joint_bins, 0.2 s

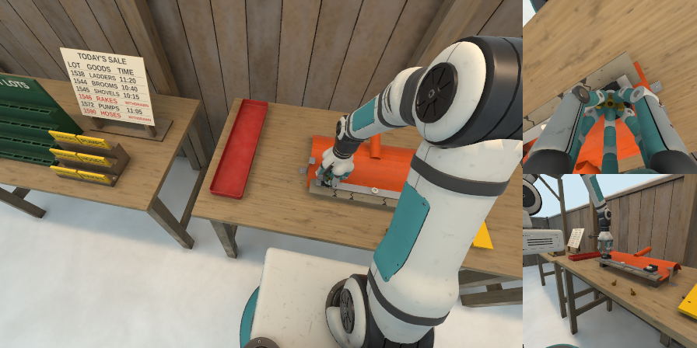R joints -6 24 123 -1 33 3, 491 44 106, 0 -1 -100, 100 7 0, 10, tips 0 -18 147, 18 -5 145, 6 9 147, -5 7 147, -10 -3 147. Torso joints 751. Base. Camera 11 201 833, 52 10 -85, 20 -98 0

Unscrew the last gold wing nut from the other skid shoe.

127 128 128 128 128 48 0 128 128 128 128 128 128 128 128 128 128 128 128 128 128 128 128 128 128 128
